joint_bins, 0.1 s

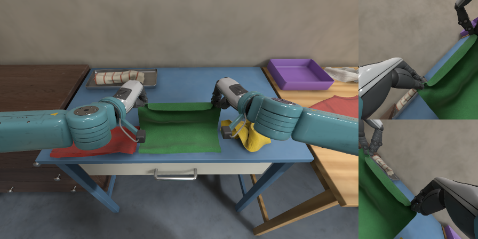R joints 76 48 -78 124 10 -61 72, 573 -114 914, 48 15 -86, 82 27 50, 0, tips 14 38 125, 22 47 124, 3 47 126. L joints 86 46 -93 127 3 -69 87, 568 113 913, 52 -11 -85, -83 18 -53, 0, tips 13 -44 125, 20 -52 126, 5 -53 127. Torso joints 219. Base. Head 0 49. Camera 184 0 1270, 66 0 -75, 0 -100 0

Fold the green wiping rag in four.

127 126 128 120 127 134 127 0 128 128 128 128 128 128 128 128 128 126 126 128 120 127 134 128 0 128 128 128 128 128 128 128 128 128 128 128 128 128 128 128
